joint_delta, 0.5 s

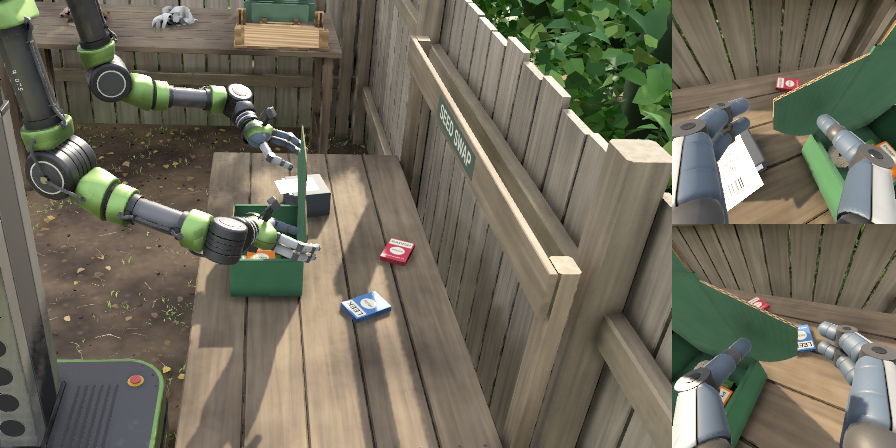R joints 19 4 75 72 -82 8, 613 -202 206, 83 36 -42, 40 -92 0, 74, tips 0 -46 146, 12 45 147, -12 46 146. L joints 19 5 75 72 -83 8, 613 200 205, 82 -37 -43, -41 -91 0, 75, tips 0 46 145, 12 -46 146, -12 -46 147. Torso joints 809. Base. Camera 516 -1494 1048, 11 85 -52, 99 -9 6

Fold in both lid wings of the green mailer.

R399437572513697575494t500504500i500497500m500497500 L402437569521690563494t500496500i500504500m500504500
